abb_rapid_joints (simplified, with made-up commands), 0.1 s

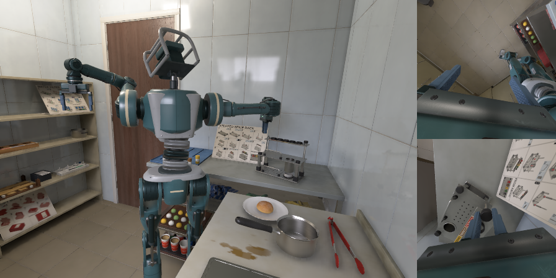R joints 80 106 -75 85 93 -95 -103, 258 -656 270, 0 1 -100, 99 -14 0, 24. L joints 110 0 58 122 55 104 47, 154 472 425, 0 0 -100, 0 -100 0, 110. Torso joints 480. Base. Camera -1030 92 519, 94 -25 -22, -25 -97 3
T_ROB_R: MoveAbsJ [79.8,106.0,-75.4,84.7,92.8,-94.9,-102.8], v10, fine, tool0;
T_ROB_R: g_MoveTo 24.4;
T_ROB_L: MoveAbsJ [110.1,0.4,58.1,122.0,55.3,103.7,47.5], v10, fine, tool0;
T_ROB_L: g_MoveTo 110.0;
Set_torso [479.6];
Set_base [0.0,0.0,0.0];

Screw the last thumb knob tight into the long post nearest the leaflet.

T_ROB_R: MoveAbsJ [79.3,106.2,-75.0,80.2,92.0,-95.0,-112.8], v200, fine, tool0;
T_ROB_R: g_MoveTo 0.3;
Set_base [0.0,0.1,0.0];
